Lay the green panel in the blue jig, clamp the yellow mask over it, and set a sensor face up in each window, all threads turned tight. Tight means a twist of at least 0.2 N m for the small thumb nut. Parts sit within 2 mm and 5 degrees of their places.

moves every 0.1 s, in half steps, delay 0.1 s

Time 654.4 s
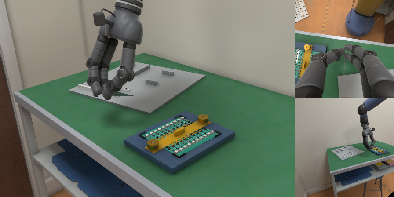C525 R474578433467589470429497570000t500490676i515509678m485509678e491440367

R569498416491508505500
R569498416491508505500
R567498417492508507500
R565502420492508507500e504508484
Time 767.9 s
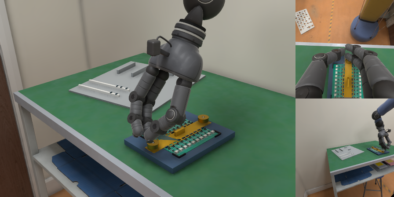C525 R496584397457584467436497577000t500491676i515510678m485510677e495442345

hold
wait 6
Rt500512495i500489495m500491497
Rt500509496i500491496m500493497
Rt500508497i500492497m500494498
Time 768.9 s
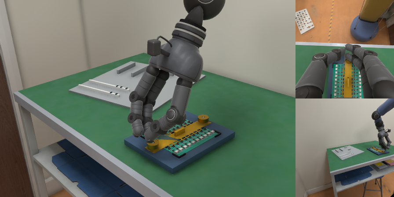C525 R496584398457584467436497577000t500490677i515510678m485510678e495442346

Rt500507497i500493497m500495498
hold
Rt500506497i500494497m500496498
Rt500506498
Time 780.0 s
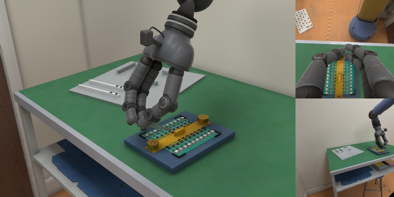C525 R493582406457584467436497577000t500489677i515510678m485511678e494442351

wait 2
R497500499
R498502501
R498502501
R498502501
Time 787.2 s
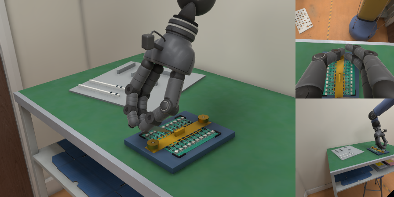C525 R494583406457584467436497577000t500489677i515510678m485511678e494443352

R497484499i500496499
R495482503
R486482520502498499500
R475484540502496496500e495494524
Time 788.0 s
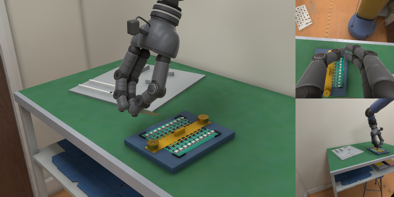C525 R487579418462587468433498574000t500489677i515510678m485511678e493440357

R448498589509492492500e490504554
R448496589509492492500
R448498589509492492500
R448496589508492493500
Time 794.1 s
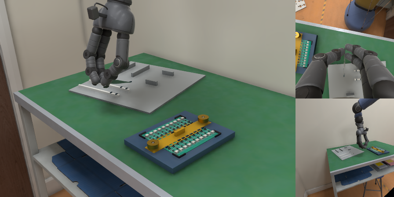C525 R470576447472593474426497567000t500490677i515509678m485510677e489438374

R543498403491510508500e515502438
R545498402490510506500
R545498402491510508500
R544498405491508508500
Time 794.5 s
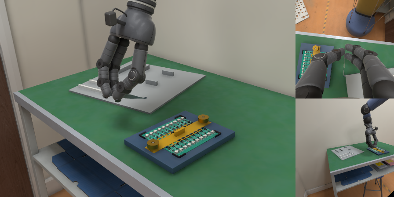C525 R480577427465589471431497572000t500490677i515509678m485510677e492438359

R542502409492508507500e506504455
R536508419492508507500e505506465
R525520444
R512528470497502502500
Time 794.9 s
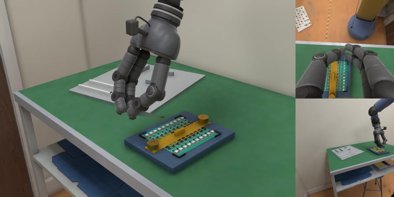C525 R489578407458586469436497577000t500490677i515509678m485510677e494439347

R503522489
hold
R497498502499500498500
hold
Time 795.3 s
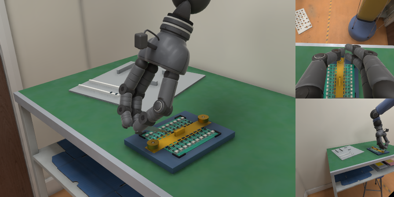C525 R491582403457585468437497578000t500490677i515509678m485510677e495442346

hold
hold
hold
R496502500
R496504500
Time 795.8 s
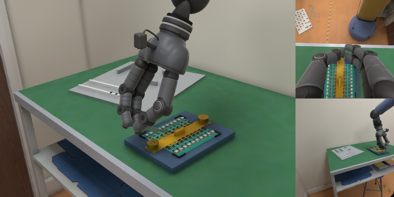C525 R491582403457585468437497578000t500490677i515509678m485510677e495442346

R496504500
hold
R497500502
R497502502
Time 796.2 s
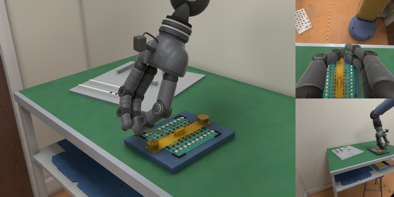C525 R490583403457585468437497578000t500490677i515509678m485510677e495443347

hold
hold
R500498500
R501498502
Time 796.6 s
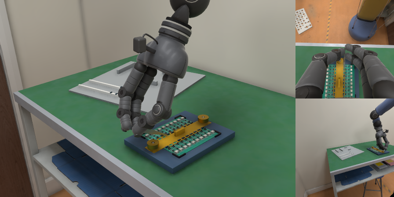C525 R490584403457585468437497578000t500490677i515509678m485510677e495443347

hold
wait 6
Rt500512495i500490496m500491497
Rt500509496i500492497m500493498
Rt500508497i500493497m500494498
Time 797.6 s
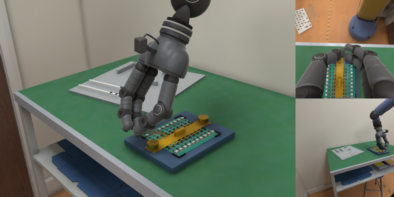C525 R491584404457585468437497578000t500490677i515509678m485510677e495443347

Rt500507497m500495498
Rt500506498i500494498
Rt500505498m500496499
Ri500495498
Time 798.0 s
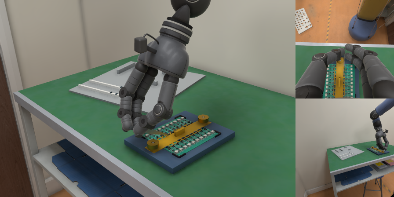C525 R491584404457585468437497578000t500490677i515510678m485510678e495443347

Rm500497499
Rt500505498
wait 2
R496494500t500504498
R496492500i500496498
R497488499
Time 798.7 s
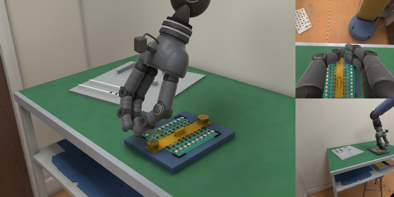C525 R491584404457585468437497578000t500489677i515509678m485511678e495443347

R498486501
R498484501
R496482505
R483482519502498499500
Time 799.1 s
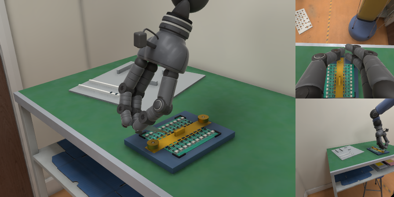C525 R491581404457585468437497578000t500489677i515510678m485511678e495442346

R470484540502496496500e496490521
R457488562505492493500e494492538
R448492577507490492500e495498547
R441496585508490493500e495506551
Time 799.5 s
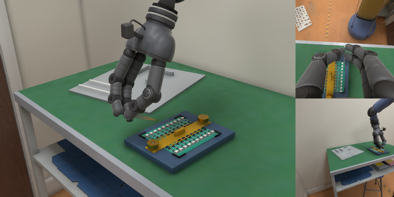C525 R485579413462587469434498575000t500489677i515510678m485511678e494439350

R439498586508490493500e493504555
R439498586509490492500
R439496589509490492500
R439496586509490492500
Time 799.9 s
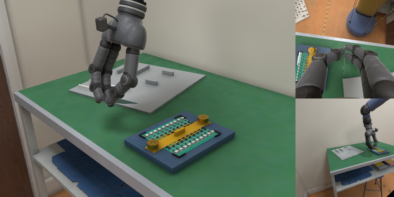C525 R471579434470591471428497569000t500489677i515510678m485511678e492440365

R440498588509490492500e486506564
R439498589509490492500e482500568
R439502586509490492500e480504569
R447518575509490492500e484518560
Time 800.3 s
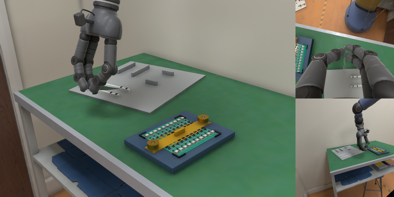C525 R461579450476594474423498564000t500489677i515510678m485511678e489440376

R458536559510490494500e490532550
R476544535e498538532
R489542513e501534518
R498526501
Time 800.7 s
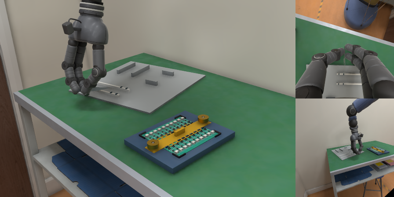C525 R454588461480595478420497559000t500489677i515510678m485511678e486446388

R497508499
hold
hold
hold
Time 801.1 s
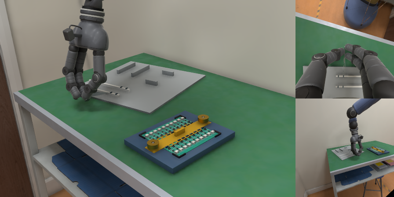C525 R454589461480596478420497559000t500489677i515510678m485511678e486446388

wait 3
R502498503
R507498508
R507500508
hold
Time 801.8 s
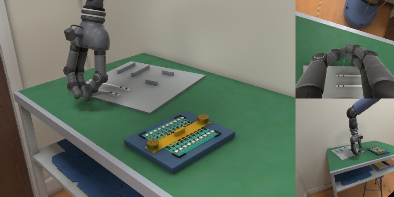C525 R455589461480596478420497560000t500489677i515510678m485511678e486447388

R498504501
R498504501
R498504501
hold
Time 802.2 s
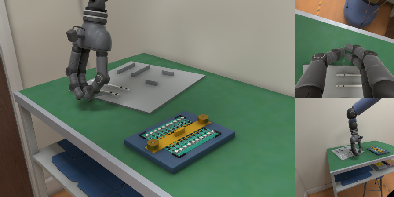C525 R455590462480596478420497560000t500489677i515510678m485511678e486448388

hold
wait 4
R497492502
R497490502i500497499m500496498
R496490500
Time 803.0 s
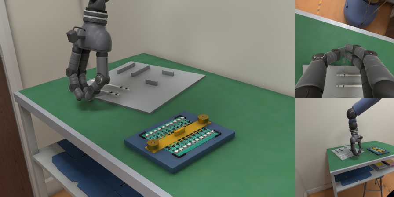C525 R455590462480596478420497560000t500489677i515510678m485511678e486448388

hold
R497498499
R497502499
R498504501
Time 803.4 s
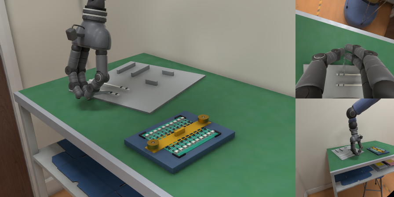C525 R455590462480596478420497560000t500489677i515510678m485511678e486447388

R497506502
hold
hold
hold
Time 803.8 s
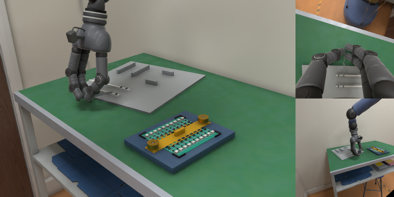C525 R455591462480596478420497560000t500489677i515510678m485510678e486448389

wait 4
R498494501
R498492501
R497492502
R496492505
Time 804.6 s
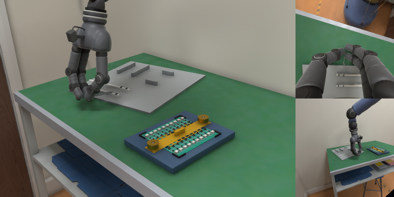C525 R455590462480596478420497560000t500489677i515510678m485510678e486448388

hold
R497498502
R497504499
R497506499
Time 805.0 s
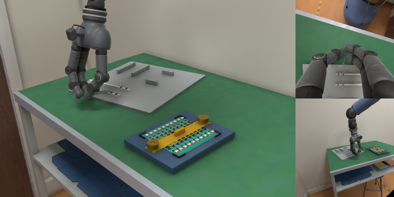C525 R455590462480596478420497560000t500489677i515510678m485510678e486447389

R498504501
hold
hold
hold
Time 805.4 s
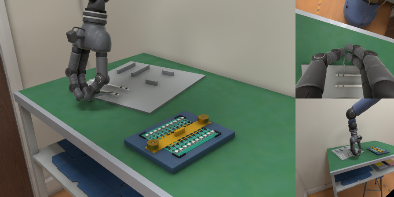C525 R455591462480596478420497560000t500489677i515510678m485510678e486448389

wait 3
Rt500508497i500493498m500494498
Rt500513494i500490496m500490496
Rt500516493i500487495m500488495
hold
Ri500488494
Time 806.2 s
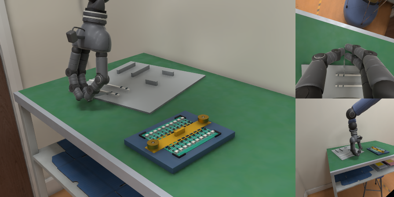C525 R455591462480596478420497560000t500490677i515509678m485510678e486448389

Rt500515493
hold
R498494501
R498492501
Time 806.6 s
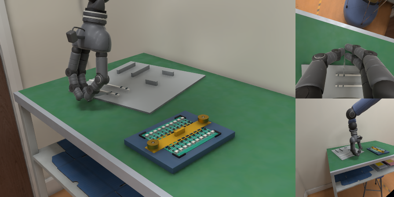C525 R455591462480596478420497560000t500490677i515509678m485510678e486448389

R497486499
R497466499
R500444496e496462489
R510432478498504501500
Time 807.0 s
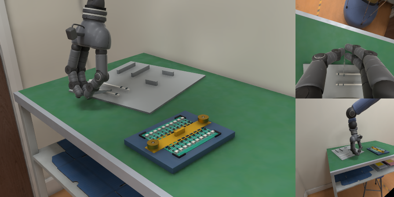C525 R455586462480596478420497560000t500490677i515509678m485510678e486444387

R524434454495508503500
R540456430491510505500
R549482413491510508500e517488437
R552498407489512509500
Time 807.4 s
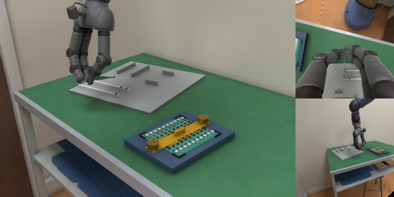C525 R460576454478595477422497563000t500490677i515509678m485510678e488438378

R553498409490512506500
R553496409490512506500
R552496407491512508500e514504436
R552498407491512508500e510500441
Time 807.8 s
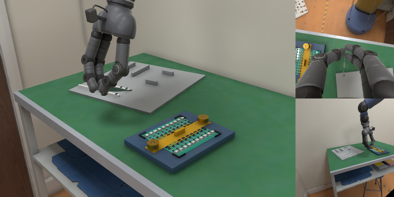C525 R471575434471592473428498570000t500490677i515509678m485510678e491437363

R553498409491510508500
R553498409491510508500
R551498410491512508500
R550502411491512505500e505506458
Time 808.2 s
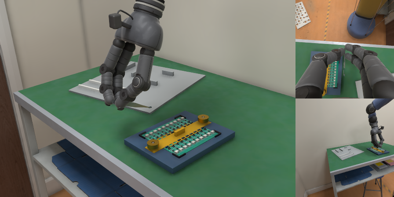C525 R483575414463588471434497575000t500490677i515509678m485510678e493437349

R542508422491510505500e503506470
R529520446493506504500
R514530473
R504522491498500501500
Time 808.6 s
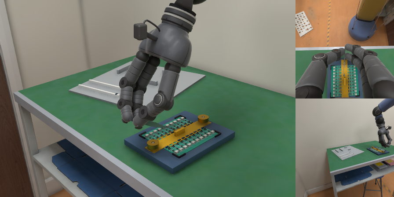C525 R492578398456585469441498580000t500490677i515509678m485510678e494439340

hold
hold
hold
R498496501
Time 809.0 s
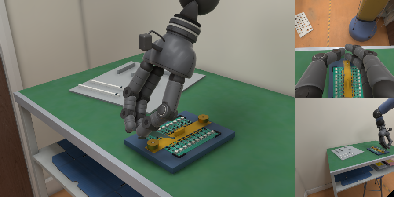C525 R493581397456584469441498580000t500490677i515509678m485510678e495441341

hold
hold
hold
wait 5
R499504498
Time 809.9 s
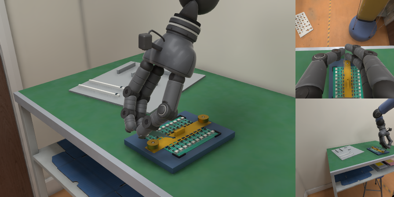C525 R493581397456584469441499580000t500490677i515509678m485510678e495441341

R501508497
R499506498
hold
R497500502
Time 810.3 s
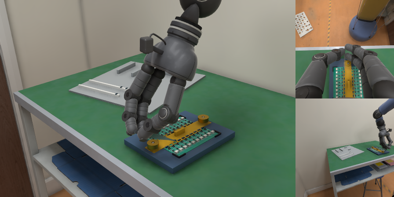C525 R493582396456584469441499580000t500490677i515509678m485510678e495442341

R498502501
R498502501
hold
hold
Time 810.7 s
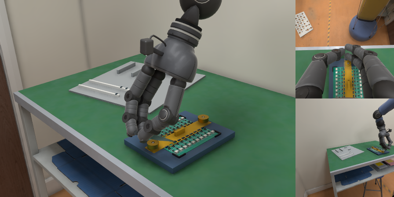C525 R494583396456584469441499580000t500490677i515509678m485510678e495443341

R498498501
hold
hold
R497496502
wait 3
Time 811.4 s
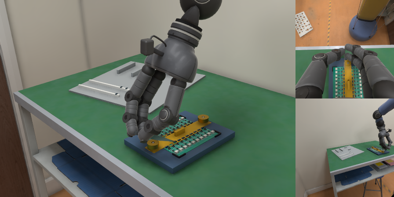C525 R494583397456584469441499580000t500490677i515509678m485510678e495443341

hold
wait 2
Rt500512495i500491496m500491496
Rt500509496i500492497m500492497
Rt500508497i500494498m500494498
